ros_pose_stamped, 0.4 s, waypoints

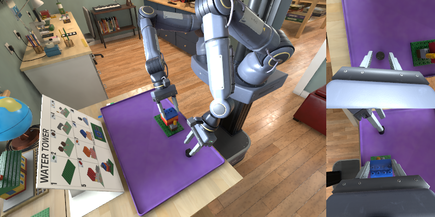R 477 80 110, 1 55 -83, 100 -1 1, 62. L 490 257 63, 46 -11 -88, -23 -97 0, 47. Base. Camera 726 533 625, -31 -66 -69, -87 48 -7
right_pose: {position: {x: 0.4766, y: 0.0802, z: 0.1102}, orientation: {x: -0.678, y: -0.676, z: -0.208, w: 0.199}}
right_gripper: {position: 0.0624}
left_pose: {position: {x: 0.4895, y: 0.2569, z: 0.0626}, orientation: {x: 0.963, y: -0.110, z: 0.243, w: 0.029}}
left_gripper: {position: 0.0474}
base: {forward: 0.0000, left: 0.0000, turn_left: 0.000}

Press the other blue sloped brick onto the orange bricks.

right_pose: {position: {x: 0.4772, y: 0.0791, z: 0.0967}, orientation: {x: -0.680, y: -0.677, z: -0.201, w: 0.196}}
right_gripper: {position: 0.0512}
left_pose: {position: {x: 0.4902, y: 0.2573, z: 0.0623}, orientation: {x: 0.963, y: -0.110, z: 0.243, w: 0.029}}
